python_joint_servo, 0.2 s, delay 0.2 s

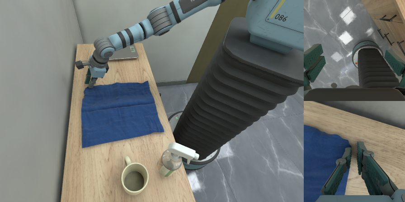R joints 22 45 44 26 -59 -168, 365 -639 823, 16 -37 -92, -62 -76 20, 12. L joints 64 0 44 0 -108 0, 552 212 1005, 0 0 -100, 0 -100 0, 120. Torso joints 422. Camera 716 -206 1374, -59 -18 -79, -44 89 13
right.servo_j([0.381, 0.779, 0.763, 0.452, -1.023, -2.937])
right.gripper.move(0.012)
left.servo_j([1.119, 0.000, 0.765, 0.000, -1.884, 0.001])
left.gripper.move(0.120)
torso.move(0.422)

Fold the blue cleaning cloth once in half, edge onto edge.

right.servo_j([0.327, 0.816, 0.938, 0.465, -1.150, -2.864])
right.gripper.move(0.037)
